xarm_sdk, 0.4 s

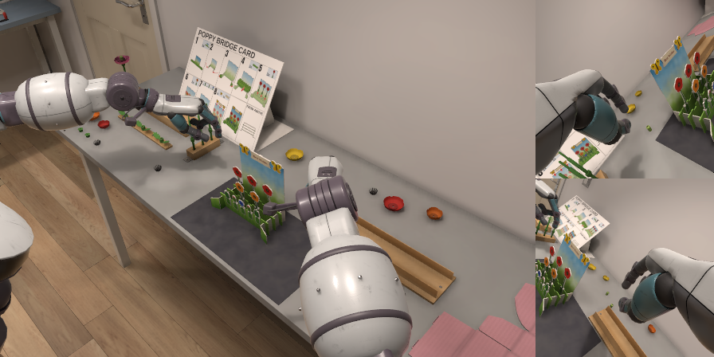R 790 30 226, 26 28 -92, 61 69 38, 0, tips 24 60 149, 30 103 155, 9 55 93. L 721 492 151, 35 -13 -93, -86 33 -38, 0, tips 24 -60 149, 30 -96 155, 8 -54 93. Base. Camera 322 -577 922, 37 67 -64, 85 -52 -4
right.set_servo_cartesian([790.2, 30.1, 226.2, 157.6, 0.1, 138.3])
right.set_gripper_position(0)
right.move_thumb(23.9, 59.6, 149.0)
right.move_index(30.0, 102.6, 154.6)
right.move_middle(8.7, 54.6, 92.6)
left.set_servo_cartesian([720.6, 491.9, 150.9, -157.7, 0.1, -111.2])
left.set_gripper_position(0)
left.move_thumb(23.8, -59.7, 148.9)
left.move_index(29.7, -96.3, 155.0)
left.move_middle(8.4, -54.3, 92.9)
base.move(0.0, 0.0, 0.0)

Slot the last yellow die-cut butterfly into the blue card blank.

finish()
